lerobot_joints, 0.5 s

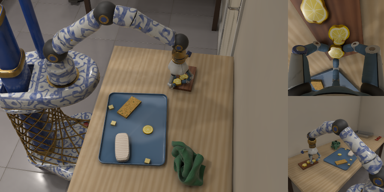R joints 6 44 -6 74 5 63 56, 614 -88 17, 0 1 -100, 38 -92 -1, 41, tips 0 -29 133, 25 14 133, -25 14 133. Torso joints 468. Base. Camera 466 -1212 1274, -1 64 -77, 100 -3 -3
{"j1.pos": 5.9, "j2.pos": 43.7, "j3.pos": -5.6, "j4.pos": 74.2, "j5.pos": 4.7, "j6.pos": 62.5, "j7.pos": 55.6, "grip.pos": 29, "thumb_x.pos": 0.0, "thumb_y.pos": -28.9, "thumb_z.pos": 133.3, "index_x.pos": 24.6, "index_y.pos": 14.3, "index_z.pos": 133.2, "middle_x.pos": -24.6, "middle_y.pos": 14.1, "middle_z.pos": 133.1, "t1.pos": 468.2, "forward.pos": 0.0, "left.pos": 0.0, "turn_left.pos": 0.0}

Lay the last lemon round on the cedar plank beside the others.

{"j1.pos": 5.8, "j2.pos": 43.6, "j3.pos": -5.6, "j4.pos": 74.0, "j5.pos": 4.7, "j6.pos": 62.8, "j7.pos": 55.6, "grip.pos": 34, "thumb_x.pos": 0.0, "thumb_y.pos": -32.6, "thumb_z.pos": 133.1, "index_x.pos": 27.4, "index_y.pos": 15.8, "index_z.pos": 133.2, "middle_x.pos": -27.5, "middle_y.pos": 15.9, "middle_z.pos": 133.0, "t1.pos": 468.3, "forward.pos": 0.0, "left.pos": -0.1, "turn_left.pos": 0.0}
